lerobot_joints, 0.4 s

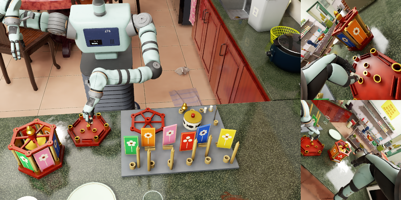R joints 146 117 -94 130 -113 104 -170, 387 -341 354, 0 0 -100, 100 0 0, 81, tips 13 -10 103, 18 89 104, 3 90 105. L joints 78 24 -51 86 72 -92 67, 579 -51 96, -3 1 -100, -87 49 3, 7, tips 14 -31 104, 18 -50 103, 3 -50 102. Torso joints 176. Base. Camera 1485 156 1036, -73 6 -68, 8 100 0
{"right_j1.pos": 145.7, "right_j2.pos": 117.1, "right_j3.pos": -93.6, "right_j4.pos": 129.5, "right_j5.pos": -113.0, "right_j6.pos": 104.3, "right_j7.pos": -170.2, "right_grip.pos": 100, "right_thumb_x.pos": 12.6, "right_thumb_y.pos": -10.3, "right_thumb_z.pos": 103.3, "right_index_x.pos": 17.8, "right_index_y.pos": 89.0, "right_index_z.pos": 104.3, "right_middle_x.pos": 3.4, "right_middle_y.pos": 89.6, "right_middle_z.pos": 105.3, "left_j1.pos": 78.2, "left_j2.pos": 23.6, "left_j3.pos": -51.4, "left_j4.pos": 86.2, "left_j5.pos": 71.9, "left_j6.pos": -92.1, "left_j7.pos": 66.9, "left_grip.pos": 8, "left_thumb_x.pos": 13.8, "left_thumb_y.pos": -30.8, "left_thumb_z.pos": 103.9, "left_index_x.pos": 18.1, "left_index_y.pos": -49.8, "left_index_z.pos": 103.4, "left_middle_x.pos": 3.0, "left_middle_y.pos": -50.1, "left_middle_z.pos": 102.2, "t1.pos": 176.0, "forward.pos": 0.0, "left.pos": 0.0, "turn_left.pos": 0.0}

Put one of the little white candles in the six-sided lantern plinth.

{"right_j1.pos": 145.7, "right_j2.pos": 116.9, "right_j3.pos": -93.6, "right_j4.pos": 129.6, "right_j5.pos": -112.9, "right_j6.pos": 104.3, "right_j7.pos": -170.1, "right_grip.pos": 100, "right_thumb_x.pos": 12.6, "right_thumb_y.pos": -10.3, "right_thumb_z.pos": 103.3, "right_index_x.pos": 17.8, "right_index_y.pos": 89.0, "right_index_z.pos": 104.3, "right_middle_x.pos": 3.4, "right_middle_y.pos": 89.6, "right_middle_z.pos": 105.3, "left_j1.pos": 80.2, "left_j2.pos": 14.4, "left_j3.pos": -53.3, "left_j4.pos": 72.8, "left_j5.pos": 66.2, "left_j6.pos": -83.9, "left_j7.pos": 60.7, "left_grip.pos": 0, "left_thumb_x.pos": 13.8, "left_thumb_y.pos": -37.0, "left_thumb_z.pos": 101.8, "left_index_x.pos": 17.7, "left_index_y.pos": -46.6, "left_index_z.pos": 102.4, "left_middle_x.pos": 3.4, "left_middle_y.pos": -47.6, "left_middle_z.pos": 101.1, "t1.pos": 176.1, "forward.pos": 0.0, "left.pos": 0.0, "turn_left.pos": 0.0}
